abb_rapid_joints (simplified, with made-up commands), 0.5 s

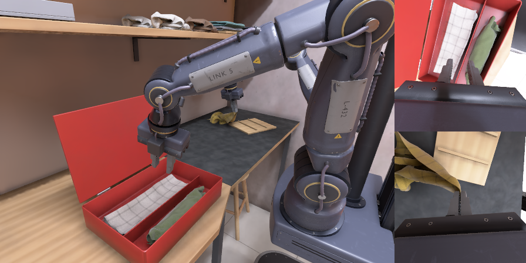R joints 16 40 18 68 -45 86 105, 535 -362 125, -16 -24 -96, -98 12 13, 2. L joints 14 2 -12 104 0 58 -106, 398 371 176, 25 -20 -95, -95 -24 -20, 30. Torso joints 443. Base. Camera 56 736 471, 51 -77 -38, -83 -56 2
T_ROB_R: MoveAbsJ [15.7,39.7,17.7,67.9,-45.0,86.4,105.2], v10, fine, tool0;
T_ROB_R: g_MoveTo 1.8;
T_ROB_L: MoveAbsJ [13.9,1.6,-12.1,103.7,-0.3,57.9,-106.0], v10, fine, tool0;
T_ROB_L: g_MoveTo 30.1;
Set_torso [442.6];
Set_base [0.0,0.0,0.0];

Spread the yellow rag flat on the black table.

T_ROB_R: MoveAbsJ [14.7,27.2,21.7,83.2,-38.8,84.0,106.2], v200, fine, tool0;
T_ROB_R: g_MoveTo 0.0;
T_ROB_L: MoveAbsJ [12.1,-3.4,-10.3,107.5,4.2,61.0,-98.4], v150, fine, tool0;
Set_base [0.0,0.1,0.0];
